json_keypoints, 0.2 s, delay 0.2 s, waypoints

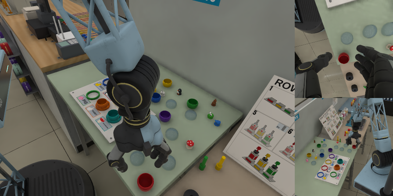R 488 -321 82, 3 0 -100, 100 -4 3, 72, tips 0 -48 176, 30 46 178, 0 46 178, -30 46 178. Base. Camera 381 -567 548, 35 67 -65, 90 -44 2
{"arm": {"points": [485.3, -321.0, 202.3, 442.6, -318.9, 81.2, 534.0, -322.4, 83.5], "thumb": [0.0, -48.4, 175.8], "index": [30.3, 45.9, 177.8], "middle": [0.0, 46.4, 178.0], "ring": [-30.3, 46.2, 177.8]}, "base": [0.0, 0.0, 0.000]}

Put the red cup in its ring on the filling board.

{"arm": {"points": [484.1, -352.7, 186.3, 441.5, -353.2, 64.9, 534.2, -352.7, 67.8], "thumb": [0.0, -49.1, 175.8], "index": [30.3, 46.3, 177.8], "middle": [0.0, 46.7, 178.0], "ring": [-30.3, 46.6, 177.8]}, "base": [-0.3, 0.0, 0.000]}
